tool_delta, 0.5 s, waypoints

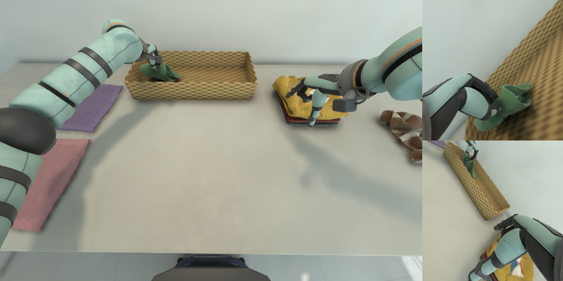R 222 266 291, -2 100 8, -29 -8 95, 60, tips 12 -10 103, 13 89 104, 5 36 63. L -207 311 566, 0 96 27, -2 27 -96, 4, tips 11 -33 103, 18 -48 104, 4 -50 105. Base. Head 0 34. Camera 397, 0 81 58, 100 0 0

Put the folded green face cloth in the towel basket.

R500500500500500500501t500500500i500500500m500500500 L501520506482500500497t504484493i499510496m500506498 B500500500 E500500
